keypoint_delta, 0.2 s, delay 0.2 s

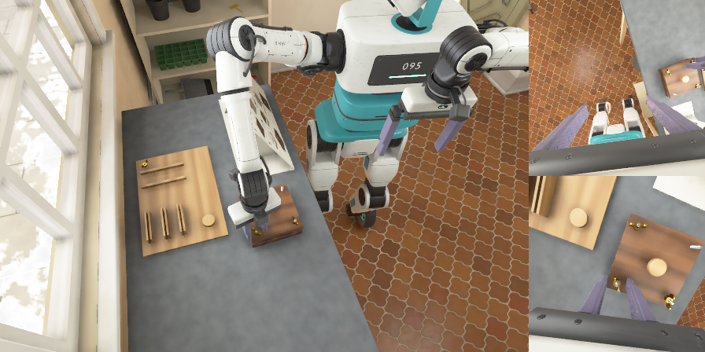R -32 883 408, 0 100 0, 88 0 47, 40. L 337 604 492, 0 100 0, -100 0 -8, 128. Base. Camera 1769, -1 83 56, 100 1 0

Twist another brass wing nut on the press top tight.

R500500500512500485489500515 L500500500 B500500500
